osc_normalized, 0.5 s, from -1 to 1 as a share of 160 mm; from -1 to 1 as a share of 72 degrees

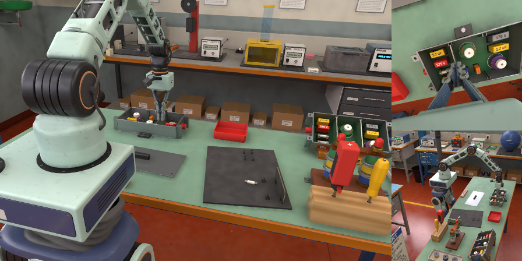R 615 25 63, 0 0 -100, 0 100 0, 2. Base. Camera -426 -371 555, 87 20 -45, 24 -97 3

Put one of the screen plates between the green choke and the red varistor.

[-0.002, 0.000, -0.027, 0.000, 0.000, 0.000, 0.83, 0.000, 0.000, 0.000]
